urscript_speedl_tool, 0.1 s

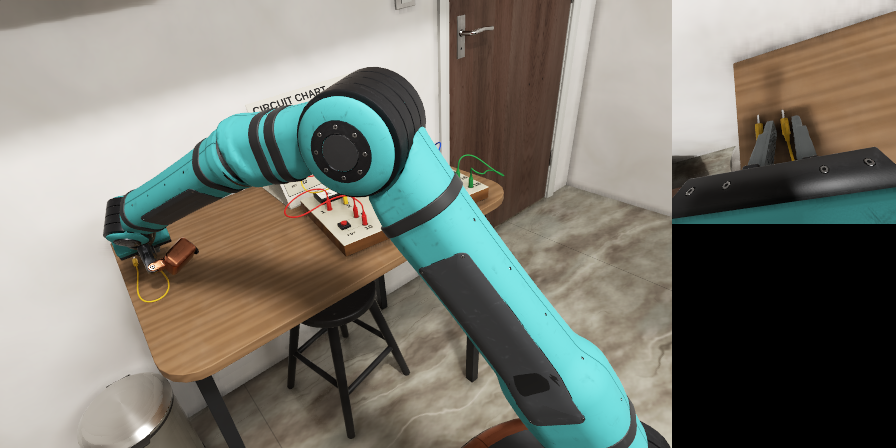R -534 510 814, -36 70 61, 87 0 50, 23. Base. Camera 1298, -8 52 85, 99 15 0

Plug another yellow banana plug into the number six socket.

speedl(in_tool([-0.007, 0.004, 0.004, 0.00, 0.00, 0.00]), a=5)
rq_move(201)
set_base([0.000, 0.000, 0.00])
